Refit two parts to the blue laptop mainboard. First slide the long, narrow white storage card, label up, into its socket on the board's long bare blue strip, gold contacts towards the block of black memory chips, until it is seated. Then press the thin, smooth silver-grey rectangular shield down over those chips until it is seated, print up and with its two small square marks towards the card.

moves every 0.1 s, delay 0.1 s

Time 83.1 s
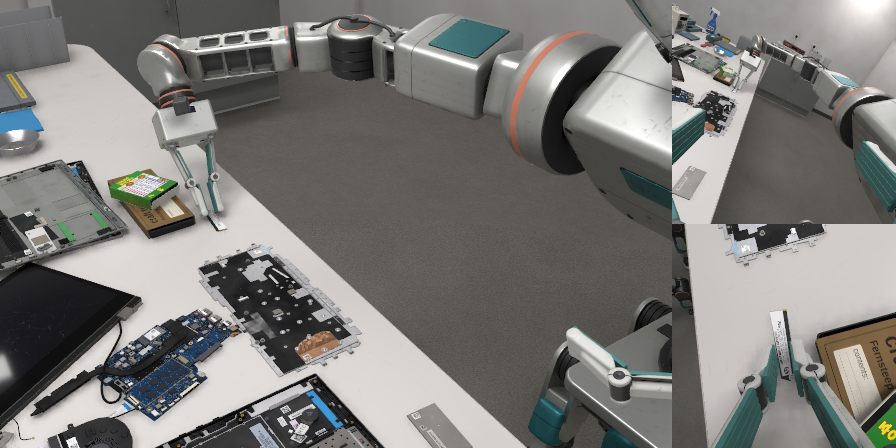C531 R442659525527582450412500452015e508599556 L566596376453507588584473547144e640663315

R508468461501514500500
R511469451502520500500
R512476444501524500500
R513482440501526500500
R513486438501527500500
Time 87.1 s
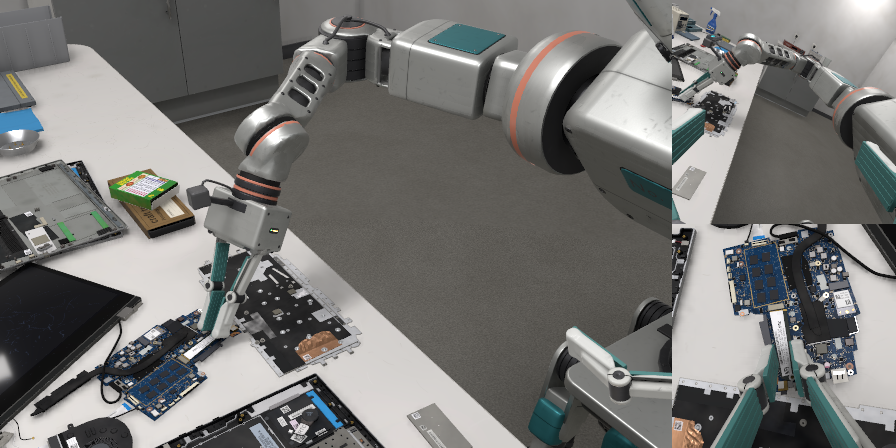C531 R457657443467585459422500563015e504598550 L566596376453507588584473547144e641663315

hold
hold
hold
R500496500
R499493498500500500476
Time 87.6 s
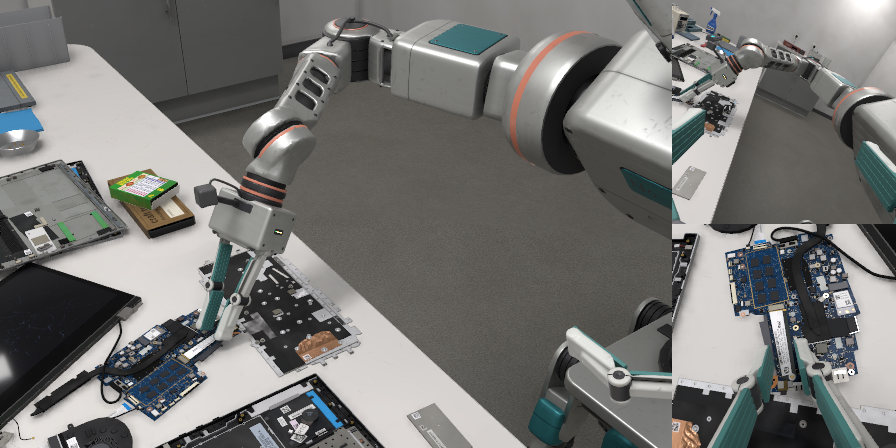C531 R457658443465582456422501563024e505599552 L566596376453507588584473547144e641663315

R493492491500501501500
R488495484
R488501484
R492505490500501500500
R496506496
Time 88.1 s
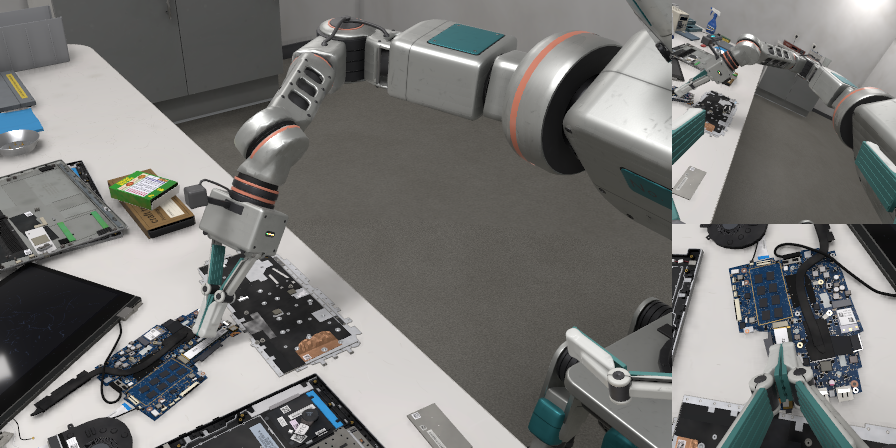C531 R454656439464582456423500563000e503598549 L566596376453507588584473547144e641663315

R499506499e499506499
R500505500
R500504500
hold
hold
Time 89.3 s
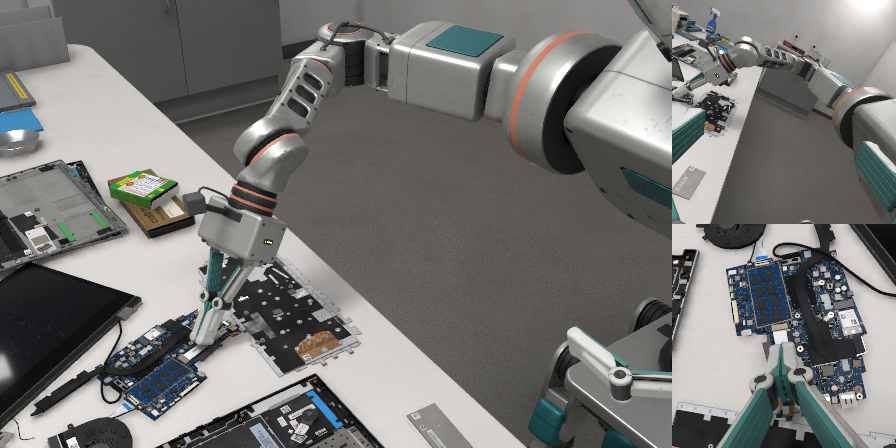C531 R453658438463582456423500564000e502599548 L566595376453507588584473547144e641663315

R500516500
R500515500
R500510500
R500506500
R500503500
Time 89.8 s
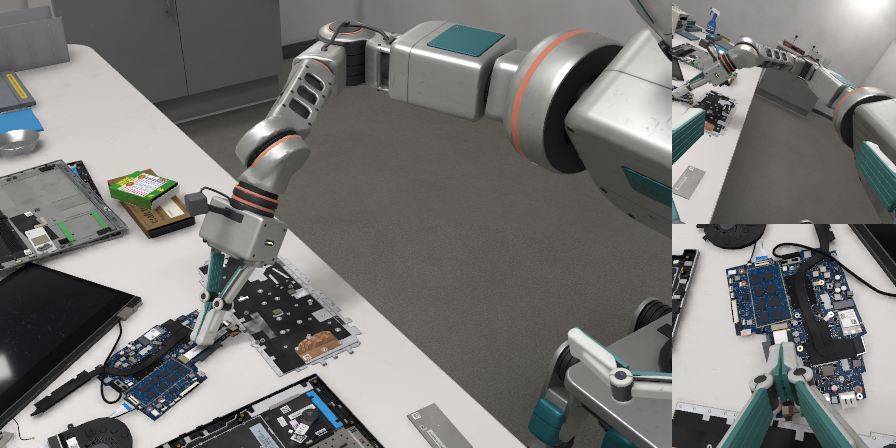C531 R453658438462581455423500564000e503599548 L566596376453507588584473547144e641663315

R500501500
hold
hold
hold
hold
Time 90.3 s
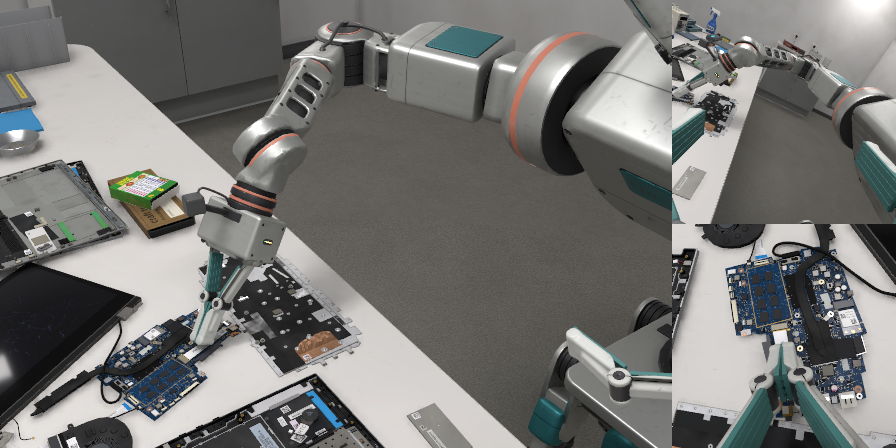C531 R453658438463582456423500564000e502599547 L566596376453507588584473547144e640663315

hold
hold
R509489496500498500510
R519477491499495500513
R531468483497489500500
R538468479496483500518e503495505
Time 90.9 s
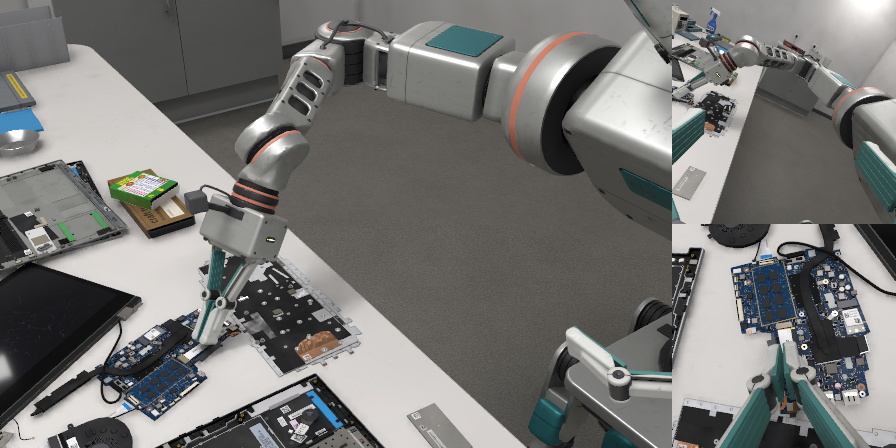C531 R455656437464582455422500562011e503598548 L566595376453507588584473547144e640663315

R544474477495479500500e503499505
R546479476495477500509
R548483475494476500500
R549486475494476501509
R549491475494476500500
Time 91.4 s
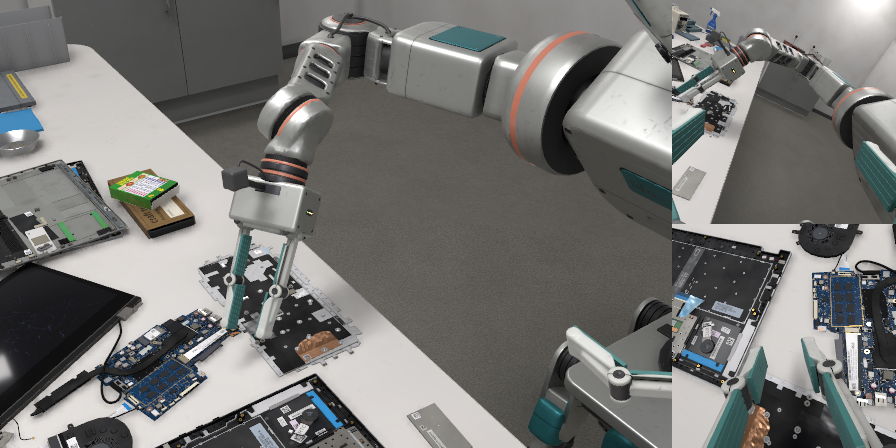C531 R474644427479578441407503537043e503596549 L566595376453507588584473547144e640663315

R550494476494476500509e497506495
R550496476494476500500
R550500476494476500500
R549502477494477500500
R550505477494477500500
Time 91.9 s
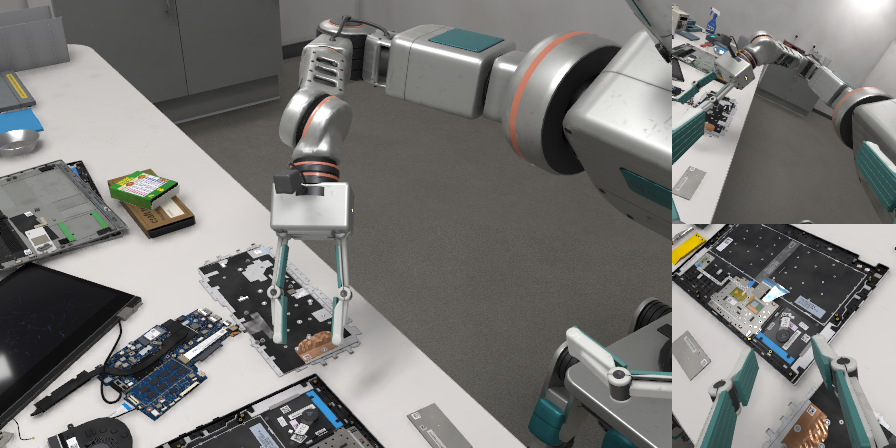C531 R492642419498574432400504508058e502598547 L566595376453507588584473547144e640663315

R549508479494477500500
R550510479494476500500
R549513480494476500500
R548515480494477500500e490507477
R543517482495479500500e490503476
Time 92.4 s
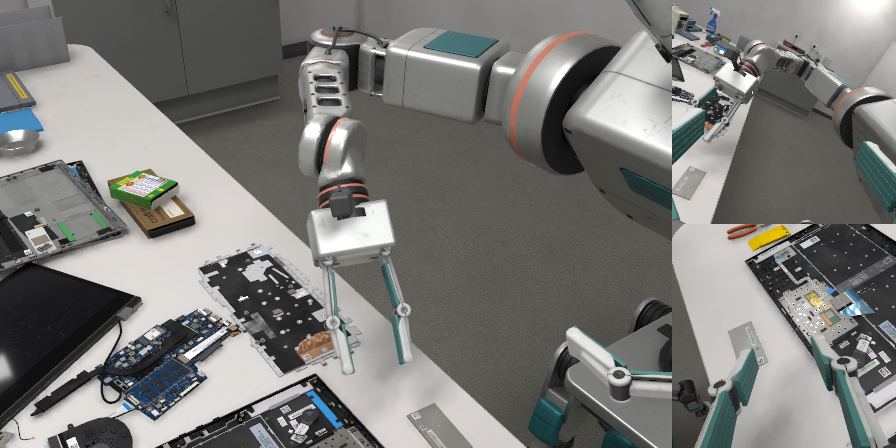C531 R512645410520568430403503475058e499600541 L566595376453507588584473547144e640663315

R537517485496482500500e491501477
R525513490497487500500
hold
hold
hold
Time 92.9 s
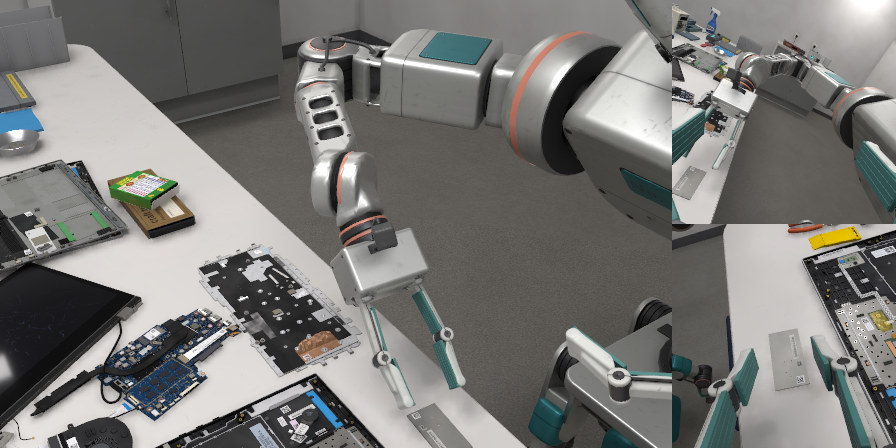C531 R525650405536564432411500453058e496601533 L566596376453507588584473547144e640663315

hold
hold
hold
R504510493500501500494
R507519487500501501491
R507524486e495502482
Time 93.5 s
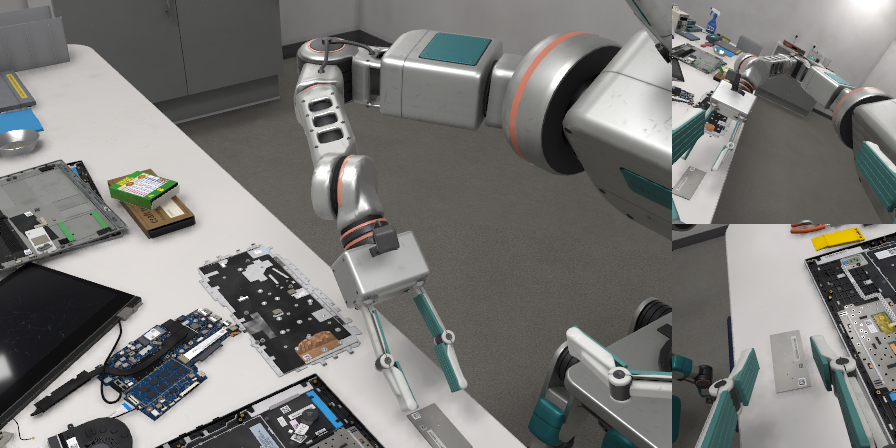C531 R526652404536564432412500453049e496601532 L566595376453507588584473547144e640663315

R505520490
R502514495500500500500
R501509498
R500507499
R500504500
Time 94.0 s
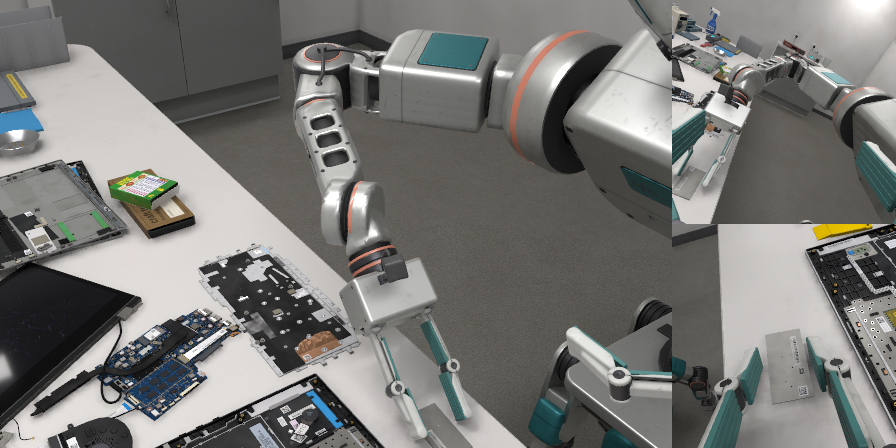C531 R528659400536564432412500453049e494602527 L566596376453507588584473547144e641663315

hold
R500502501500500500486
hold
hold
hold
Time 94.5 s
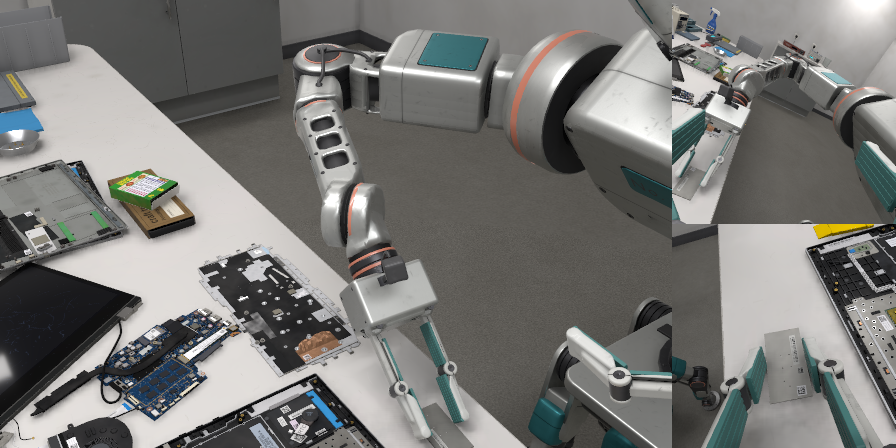C531 R528659401536564432412500453040e494603527 L566595376453507588584473547144e641663315

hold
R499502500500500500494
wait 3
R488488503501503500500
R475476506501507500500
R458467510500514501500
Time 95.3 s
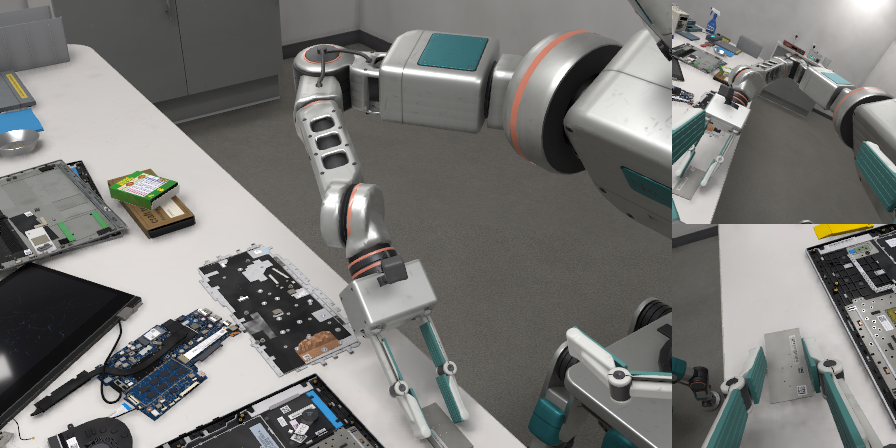C531 R527659401536564432411500454039e494603528 L566596376453507588584473547144e641663315

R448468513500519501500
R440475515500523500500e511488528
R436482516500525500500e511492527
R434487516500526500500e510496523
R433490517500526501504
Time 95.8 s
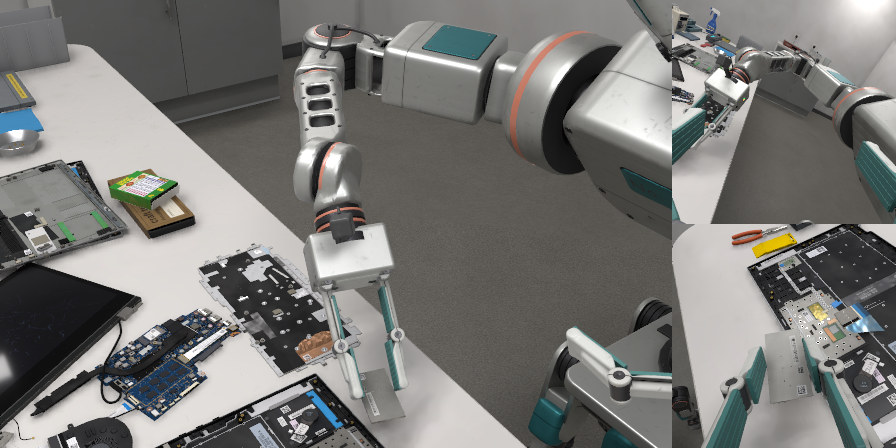C531 R507648406518564426403500477041e498597538 L566596376453507588584473547144e640663315

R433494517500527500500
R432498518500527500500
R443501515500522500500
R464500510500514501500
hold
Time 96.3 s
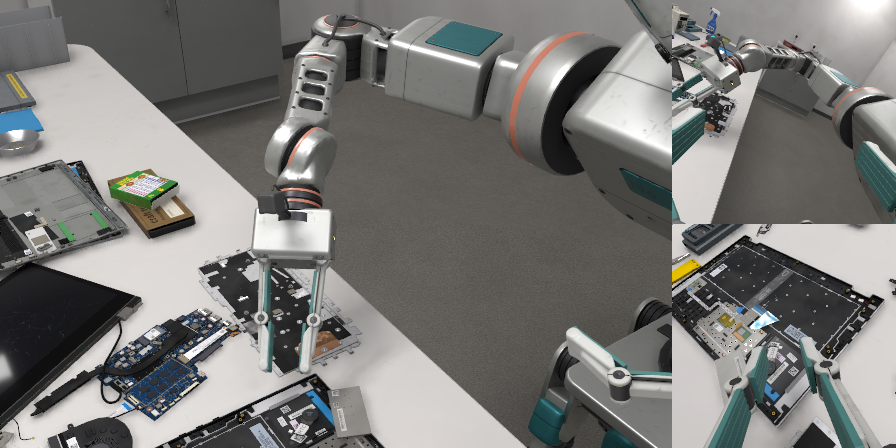C531 R481645412491564424401500512035e501595545 L566596376453507588584473547144e640663315

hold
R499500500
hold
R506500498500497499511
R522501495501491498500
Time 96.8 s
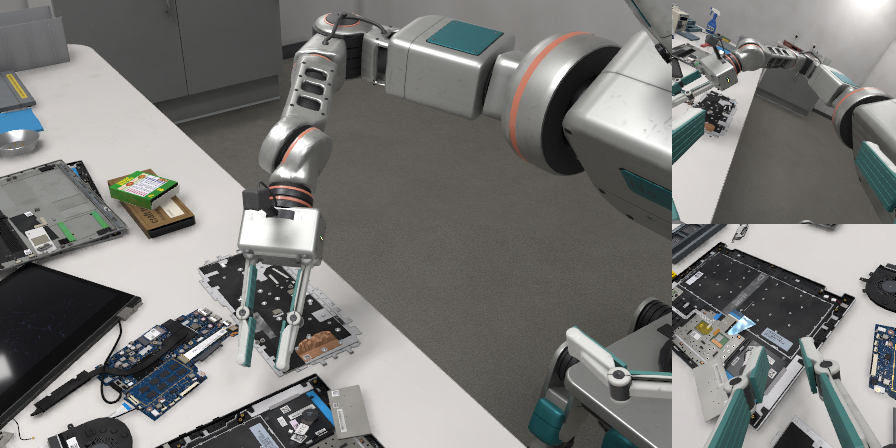C531 R477645413486564425402500518035e501595545 L566595376453507588584473547144e640663315

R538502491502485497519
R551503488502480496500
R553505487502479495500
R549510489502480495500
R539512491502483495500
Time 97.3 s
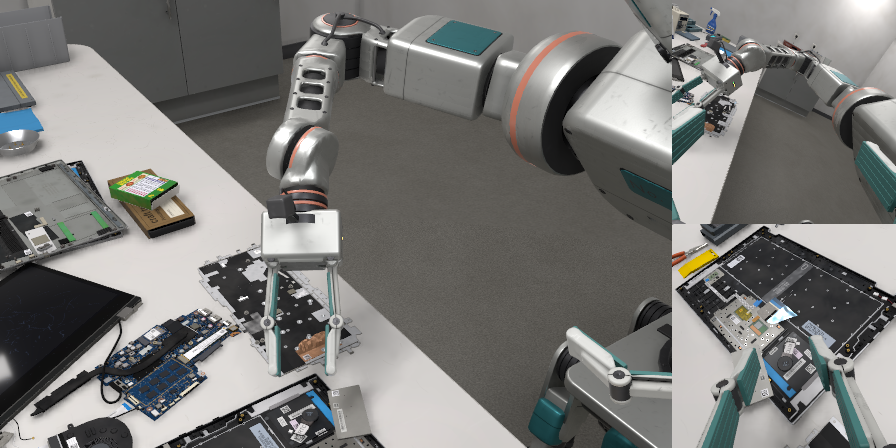C531 R491646410503566425400503499054e500594542 L566595376453507588584473547144e640663315

R525510495e495508491
R512505497
hold
R501500500500499500500
hold
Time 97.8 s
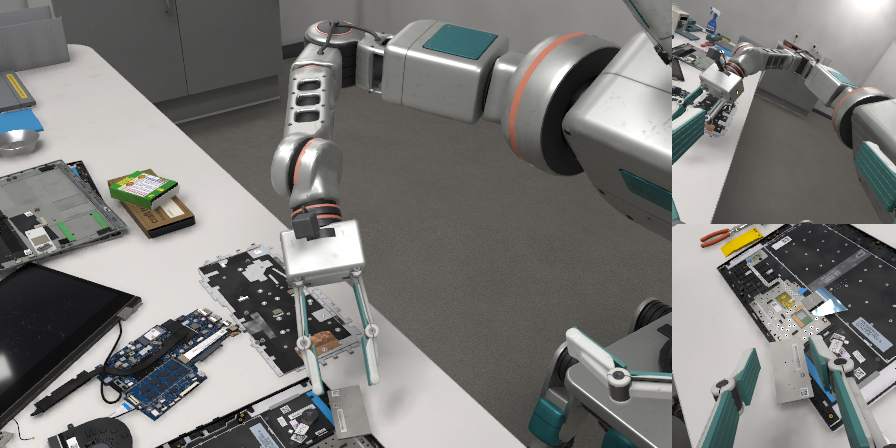C531 R501649408516567428401508485054e498596539 L566596376453507588584473547144e640663315

hold
R501511496500500500497
R502520493499500500494
R503524493
R502520495
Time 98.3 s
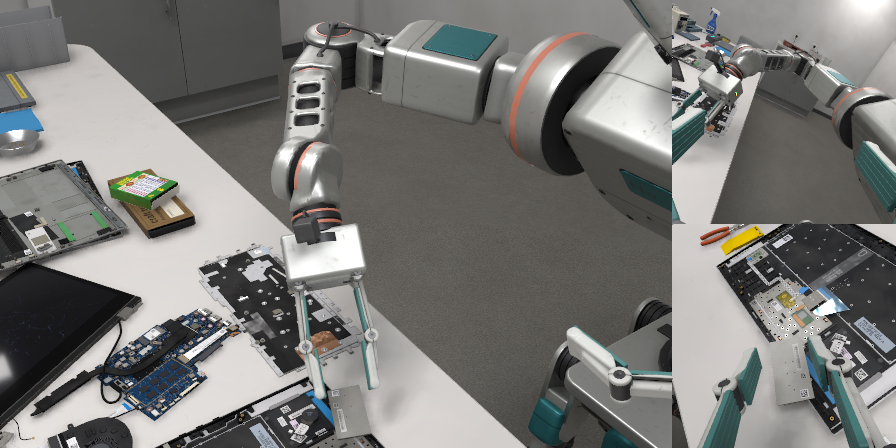C531 R501652407517567428402507484047e498597537 L566595376453507588584473547144e640663315

R501513498
R500508499500500501500
R500505500
hold
hold
